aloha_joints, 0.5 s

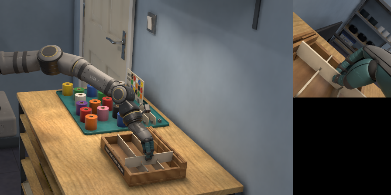R joints 12 78 -63 54 41 35 44, 535 -456 69, 15 -13 -98, 5 -99 13, 0, tips 13 33 104, 17 46 105, 4 45 105. Torso joints 574. Base. Camera -74 -1741 803, 39 85 -35, 92 -39 7
[0.201, 1.361, -1.103, 0.942, 0.715, 0.604, 0.768, 0.00, 0.013, 0.033, 0.104, 0.017, 0.046, 0.105, 0.004, 0.045, 0.105, 0.574, 0.000, 0.000, 0.000]

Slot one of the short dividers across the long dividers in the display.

[0.199, 1.418, -1.094, 0.942, 0.716, 0.550, 0.803, 0.00, 0.015, 0.049, 0.097, 0.017, 0.036, 0.101, 0.004, 0.040, 0.102, 0.574, 0.000, 0.000, 0.000]
